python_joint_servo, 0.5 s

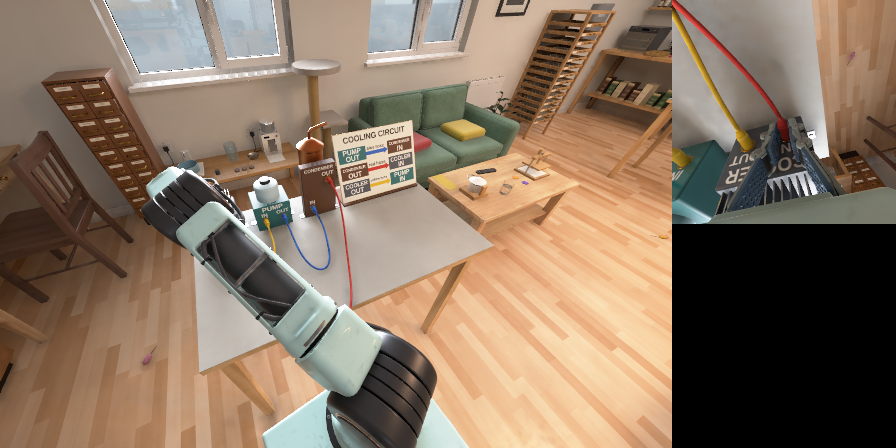R joints -25 65 -23 56 18 48 15, 741 153 66, 27 -4 -96, 14 99 0, 16. Torso joints 363. Base. Camera -13 92 704, 62 -38 -69, -52 -85 0
arm.servo_j([-0.432, 1.127, -0.393, 0.980, 0.318, 0.831, 0.256])
arm.gripper.move(0.016)
torso.move(0.363)
base.move(0.000, 0.000, 0.000)

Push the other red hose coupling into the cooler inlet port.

arm.servo_j([-0.437, 1.108, -0.391, 1.018, 0.317, 0.798, 0.252])
arm.gripper.move(0.029)
base.move(0.001, 0.000, -0.001)
